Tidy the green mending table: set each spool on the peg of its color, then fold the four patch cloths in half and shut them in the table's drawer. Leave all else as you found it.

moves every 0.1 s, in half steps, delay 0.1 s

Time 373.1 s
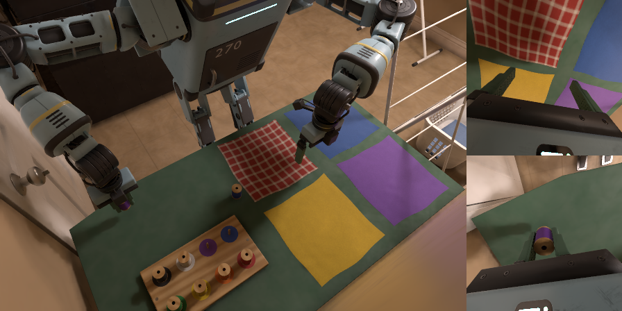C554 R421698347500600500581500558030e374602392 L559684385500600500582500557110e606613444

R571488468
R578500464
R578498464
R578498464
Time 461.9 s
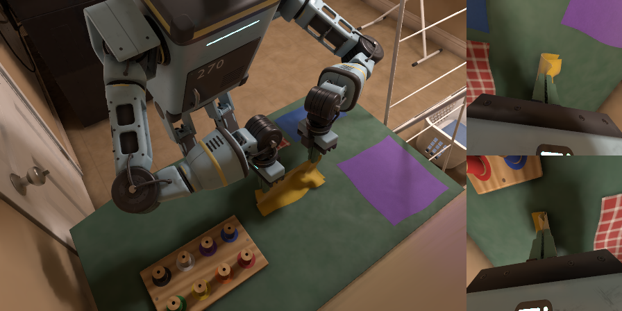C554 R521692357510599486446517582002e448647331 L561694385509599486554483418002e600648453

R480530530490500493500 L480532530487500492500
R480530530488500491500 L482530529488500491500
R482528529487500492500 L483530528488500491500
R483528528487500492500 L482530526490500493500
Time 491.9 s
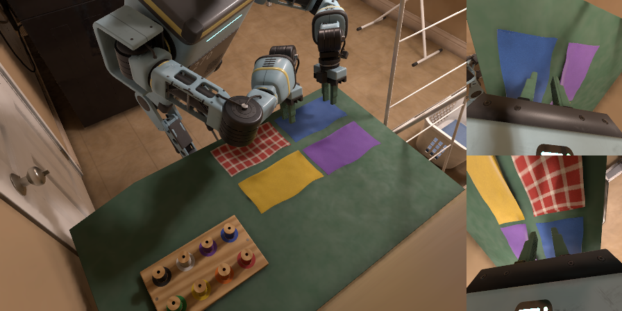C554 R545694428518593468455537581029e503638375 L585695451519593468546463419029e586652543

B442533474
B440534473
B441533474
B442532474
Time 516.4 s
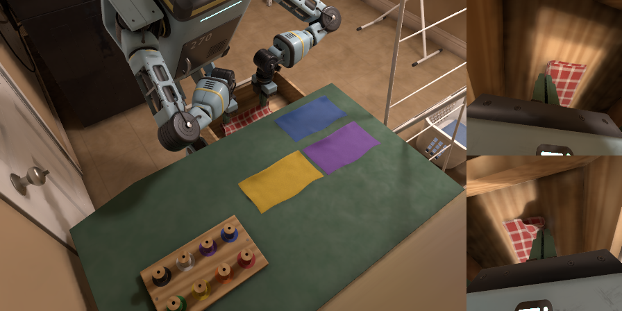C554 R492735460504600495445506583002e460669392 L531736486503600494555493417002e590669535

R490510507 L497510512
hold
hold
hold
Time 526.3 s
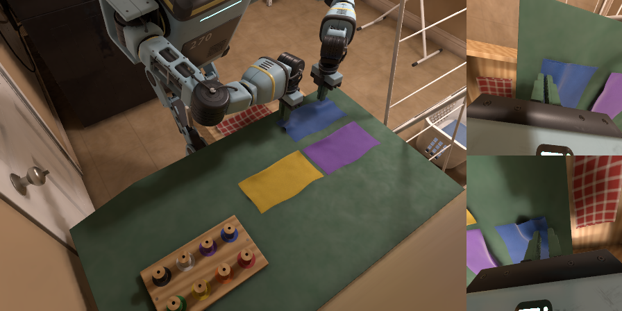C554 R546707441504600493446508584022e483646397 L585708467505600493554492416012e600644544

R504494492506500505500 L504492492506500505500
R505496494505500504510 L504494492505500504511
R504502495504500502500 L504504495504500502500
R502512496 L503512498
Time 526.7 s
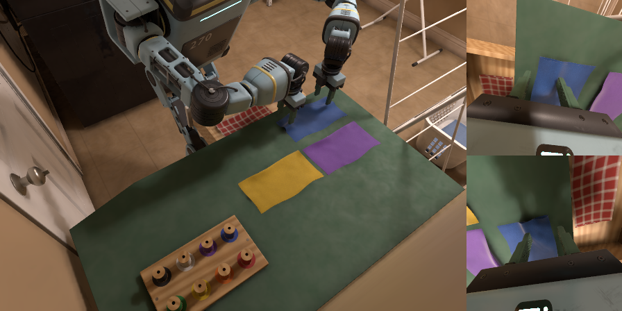C554 R547706439502600497446503584052e483645397 L585707465502600497554497416052e600643541

R500518497501500502500 L502518499501502502500
R500520500 L500520500
R500518500 L500518500
R500514500 L500514500
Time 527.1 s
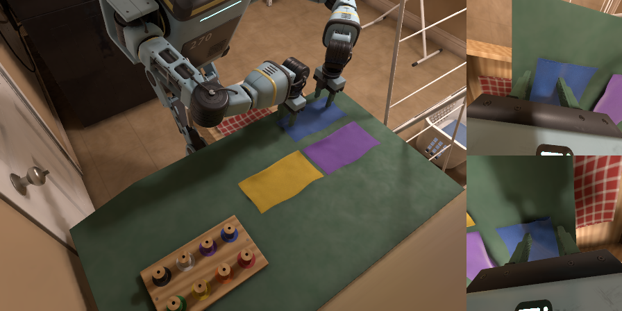C554 R547709439501600499446501584052e483647397 L586710465501600499553498415052e600645540

R500510500 L500510500
R500508500 L500508500
hold
hold
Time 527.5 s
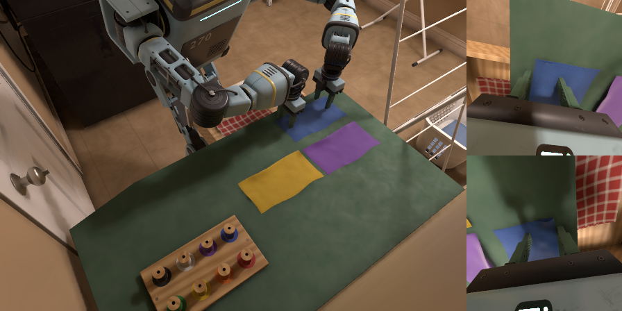C554 R547711439501600498446502584052e483648398 L586711465501600498553498415052e599645540

R502508499501500502495 L502508499501500502495
R503508498501500502490 L502508496501500502490
R504508495 L502508496
R502508496503500500494 L502508496501500502495
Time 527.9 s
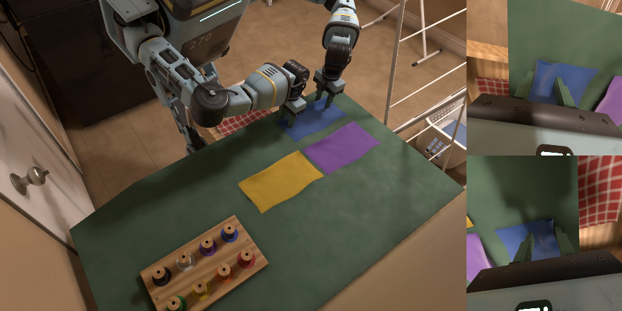C554 R548711438501600498446502584042e483648398 L586711464501600498553498415042e599645540

R504508495 L504508495
R502508496503500500495 L502508496501500502495
R504508495 L504510495
R504508495501500502495 L504510495501500502495
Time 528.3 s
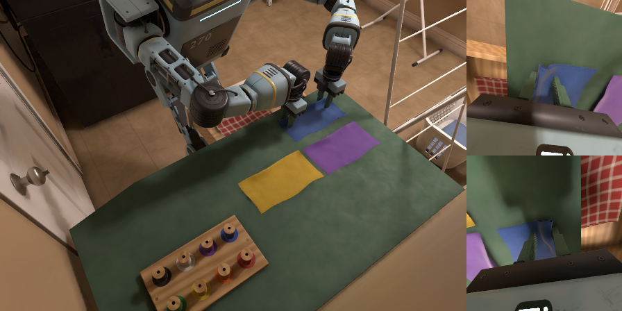C554 R549711437501600498446502584031e483648398 L587711463501600498553498416031e599646539

R505508494 L505510494
R504508495500500500496 L504510495501500502496
R505508494 L505510494
R504508495501500502495 L505510494500500500495
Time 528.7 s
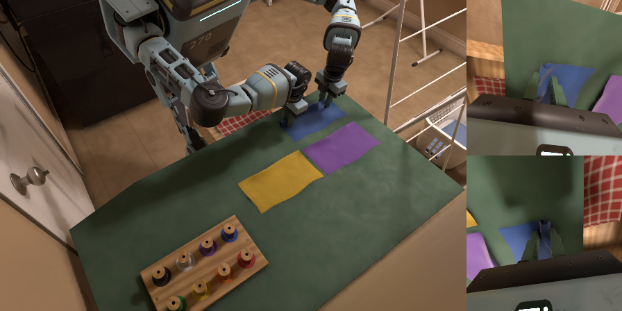C554 R549710436501600498446502584021e483648398 L587711462501600499554498416021e599646538

R505508494 L505510494
R505508494502500499495 L504510495501500502495
R506508491 L505510494
R506508491500500500494 L505510494500500500496
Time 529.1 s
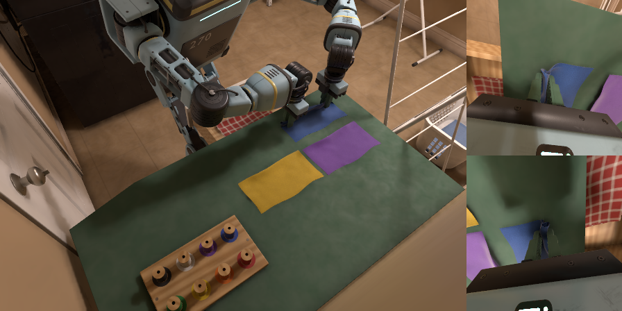C554 R550710435501600499446502584013e483648398 L588711462501600499554498416012e599646537

R506508491 L506510491
R506508488500500500495 L506510491
R506508488500500500495 L507510492500500500495
L507510492
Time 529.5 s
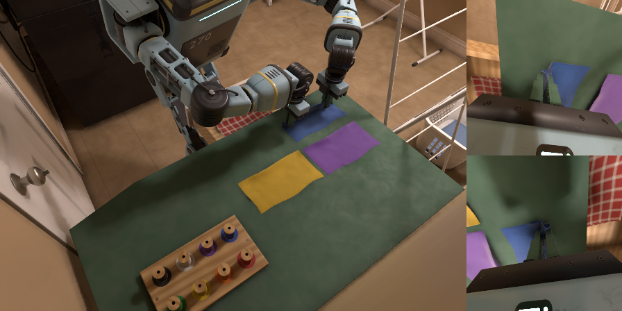C554 R550710435501600499446501584008e483648398 L588711461501600499554498416003e599646536

hold
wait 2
R502506493 L505506496
R502502493 L503502498
R502496496 L504496499501500502500
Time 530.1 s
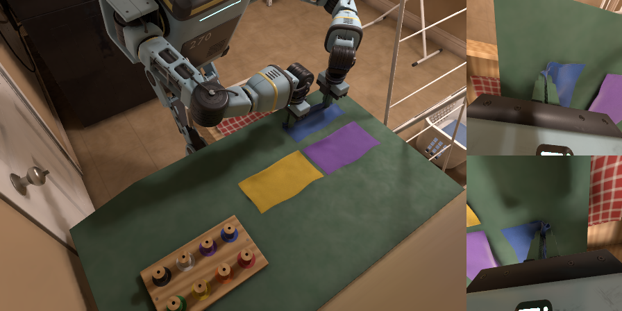C554 R550710434500600499446501584008e483648398 L588711460501600499553499415002e599646536

R499490498500500500500 L501490502
R498482501501500502500 L500482503
R496476501 L495478504
R494466502 L494468502501500502500
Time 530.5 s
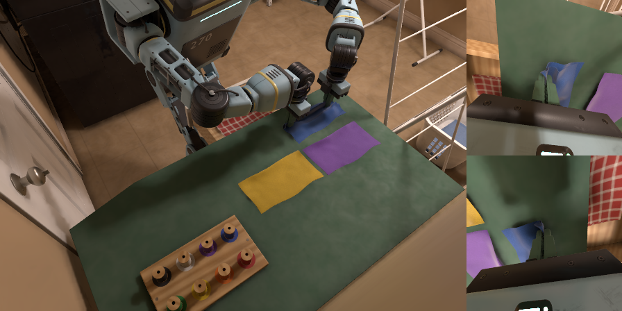C554 R550708434500600500446500584003e483647397 L589709460500600499553499415002e599645536

R491458502e497474490 L494458502
R488452501e496470488 L491450502
R486452501e493474488 L484452502
R478452501e488476484 L477450503
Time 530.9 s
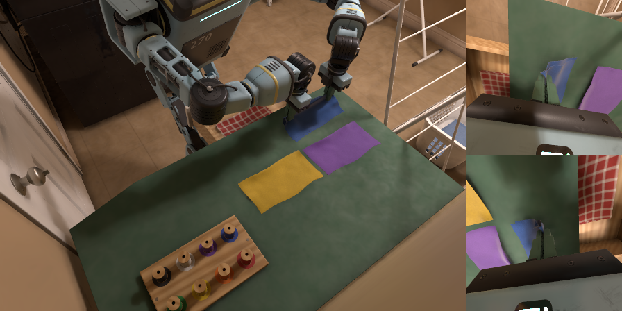C554 R549699434500600500446500584003e482642395 L587700461500600500554500416002e600642536

R471448502 L471448502
R468448501 L468448501
R466450501 L465452504e502474486
R454468502 L455466504
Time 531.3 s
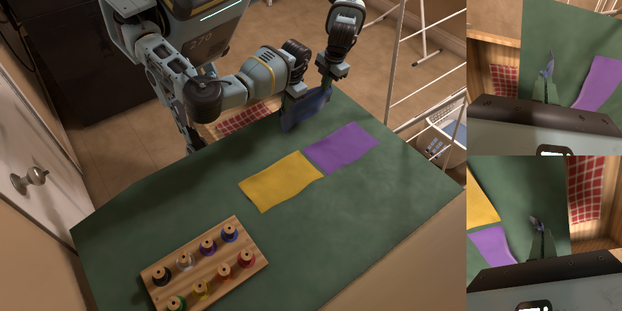C554 R543688435500600500446500584003e479637392 L581689461500600500554500416002e601637535

R441484502 L442484504
R434492502 L434494502
R434494502501500502500 L432494504
R434496502 L435496507
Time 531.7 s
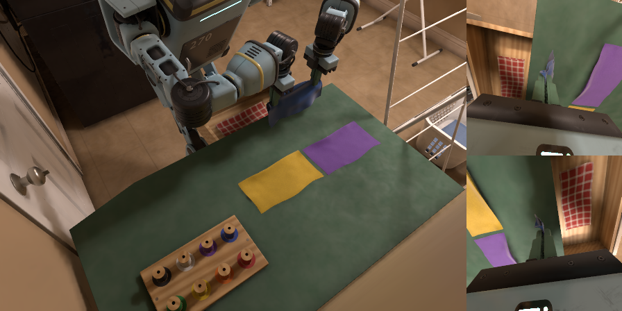C554 R532683435500600500446501584003e473635386 L570684461500600499554499416002e601635532

R438500504 L439502506
R440508508e467500483 L443510508503498500500
R444514510 L447516510
R447518510 L448518511500500500500
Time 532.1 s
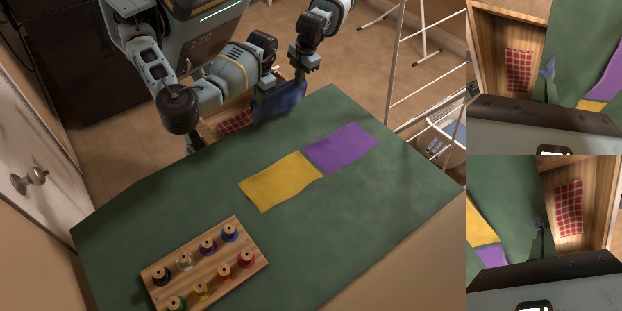C554 R518683436500600500446500584003e464636382 L556684463500600500554500416002e600637526

R450518510 L451516512
R459514509 L462514509
R471510505 L472510506
R484506502 L485506504
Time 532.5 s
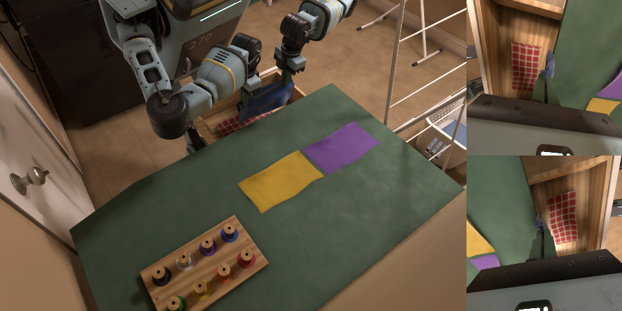C554 R508687438500600500446500584003e459638379 L546688465500600500554500416002e598639521

hold
hold
hold
hold
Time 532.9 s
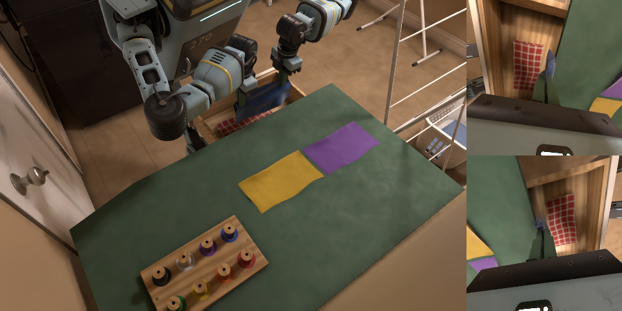C554 R506688439500600500446500584003e458639379 L544688465500600500554500416002e598640520

hold
hold
hold
hold
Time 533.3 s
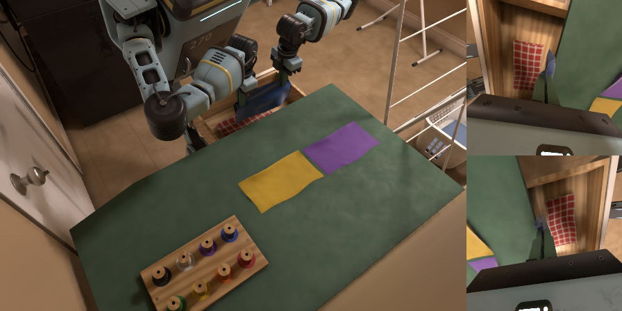C554 R506688439500600500446500584003e458639379 L544688465500600500554500416002e598640520

hold
hold
hold
hold
R500514500 L500514500
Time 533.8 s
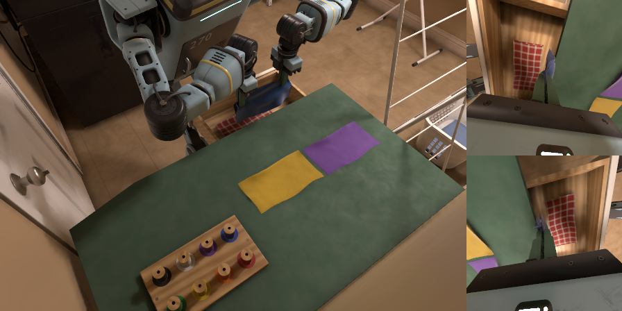C554 R506688439500600500446500584003e458639379 L544688465500600500554500416002e598640520

R498530501 L500532500
R498548501 L498550501
R498560501 L500560503
R497568502 L500568503e495528506
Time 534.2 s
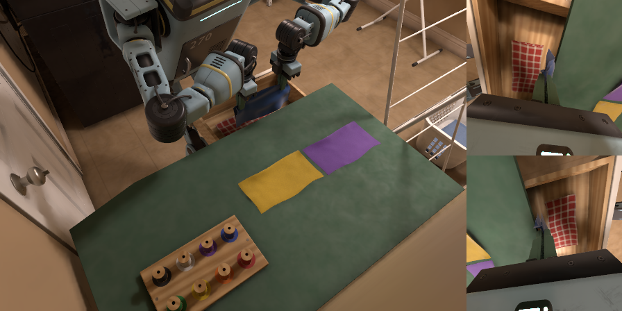C554 R506693439500600500446500584003e457642379 L544695465500600500554500416002e597644520

R497568502 L498568501
R498568501 L498568501
R498566501 L498566504
R495556506e495524506 L496556508
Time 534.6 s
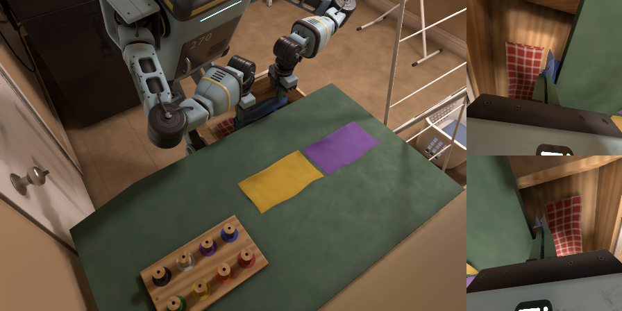C554 R506708439500600500446500584003e456651381 L543709466500600500554500416002e596650522

R491546514 L492546513
R489538518 L490540517
R487536520 L487538520
R486532521 L486532521
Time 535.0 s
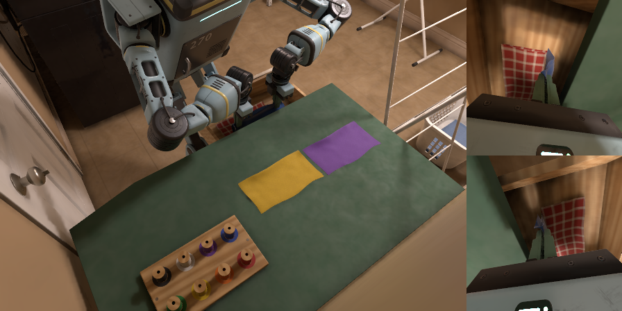C554 R504719442500600500446500584003e455656383 L542720468500600500554500416002e594656524

R484528525499500498500 L484528525499500498500
R482526526 L483526528
R481526527498500497500 L483526528496500498500
R481524527 L483526528
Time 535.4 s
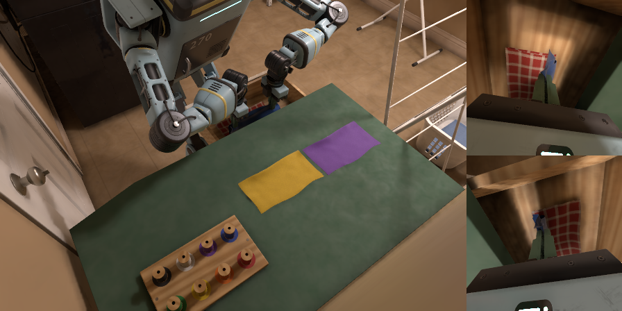C554 R501726447500600499446501584003e455661386 L538727473501600499554499416002e593660527

R482524529497500500500 L482524529498500497500
R482524529496500498500 L482524529498500497500
R480522530 L482524529
R479520529497500500500 L482522529497500500500
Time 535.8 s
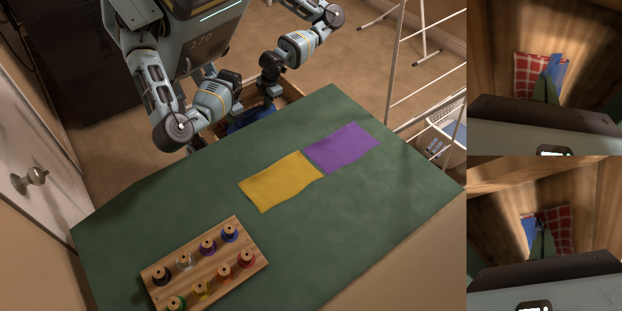C554 R497731453502600497446504584003e456667389 L534732479502600497554496416002e591665530

R481520527496500498500e510518517 L482520529496500498500e494512512
R485518524 L487518525
R489512516 L489512518499500498500
R493506508 L494506509
